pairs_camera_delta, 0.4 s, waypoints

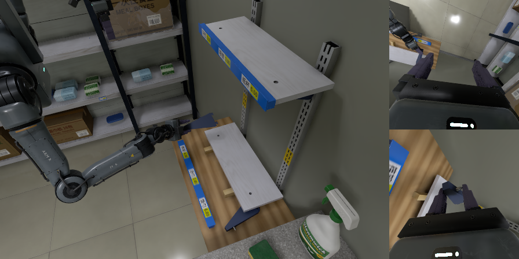R -38 -18 1121, 62 -20 76, -11 -98 -17, 39. L -356 -406 941, 8 69 72, -44 -63 65, 94. Base. Camera 954, -8 -69 -72

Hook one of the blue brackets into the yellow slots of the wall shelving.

R: position x=+69 y=-49 z=-53 rotation rx=+18.9 ry=-15.1 rz=+6.0 grip=-39 | L: position x=+0 y=+0 z=+0 | base forward=+0 left=+0 turn_left=+0.0
